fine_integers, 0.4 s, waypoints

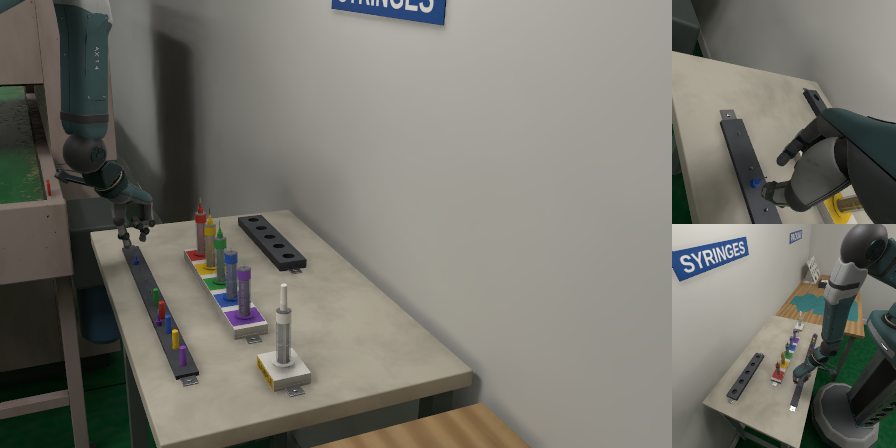R 453 122 67, 0 0 -100, 97 26 0, 13, tips 15 27 125, 15 67 125, 7 43 74. Base. Camera -145 -1120 597, 64 69 -34, 74 -67 3
45333,12198,6654,-19113,-24927,-7,1267,1483,2726,12470,1531,6692,12514,657,4293,7377,0,0,0

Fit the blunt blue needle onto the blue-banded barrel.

45288,12317,6065,-19125,-24919,-49,1275,1480,2696,12419,1518,6657,12509,653,4303,7400,-4,0,-3
